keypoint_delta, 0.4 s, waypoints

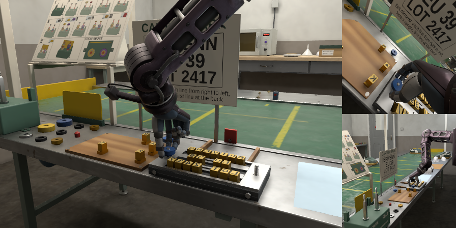R -12 211 542, 0 100 0, 42 0 91, 33, tips 13 16 105, 20 62 105, 5 62 105, -8 34 55, -18 33 50. Base. Camera 242, 0 24 97, 100 1 0

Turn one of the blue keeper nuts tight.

R502501500522500491480499510t500500500i500500500m500500500r500500500l500500500 B500500500
